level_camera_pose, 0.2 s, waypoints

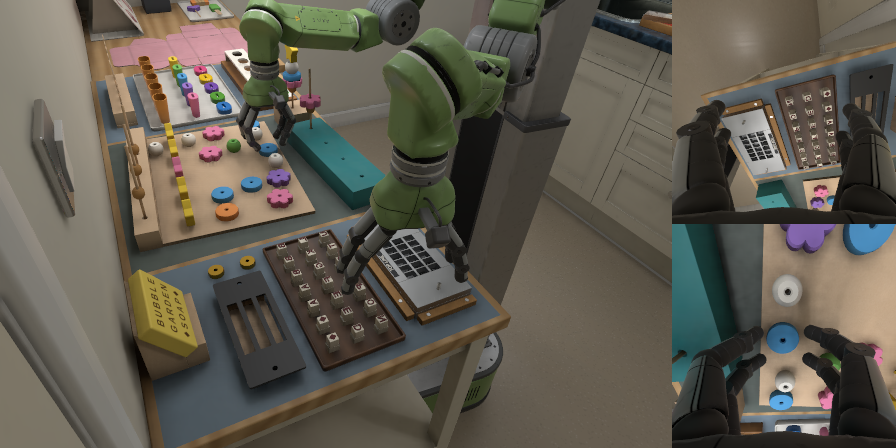R -145 534 948, -4 100 -2, -87 -4 -48, 44, tips 19 -30 147, 18 30 147, -18 30 147, -18 -30 147. L 95 429 431, 0 100 0, -99 0 -16, 126, tips 18 74 147, 18 -74 147, -18 -74 147, -18 74 147. Base. Camera 576, 1 64 77, 100 -2 0
R464633487496600498413496452044t500500500i500500500m500500500r500500500 L524607358500600500401500484126t500500500i500500500m500500500r500500500 B500500500

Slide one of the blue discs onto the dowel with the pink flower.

R464638487496600498413495451042t499501500i500498500m500499500r500501500
